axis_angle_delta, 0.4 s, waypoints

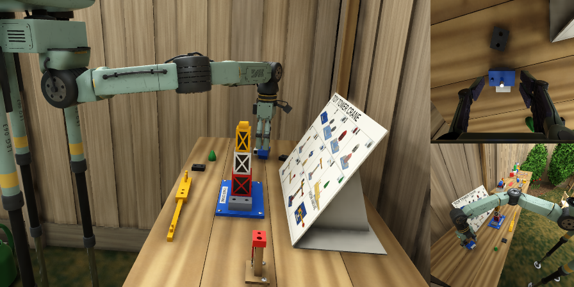R 732 362 801, 0 0 -100, -5 -100 0, 70. Base. Camera 903 -800 1173, -28 91 -31, 95 30 1

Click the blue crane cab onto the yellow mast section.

position: -0.1 0.0 -3.2; rotation: 0.70 -0.46 0.55 0.2
base: 0.1 0.0 0.0
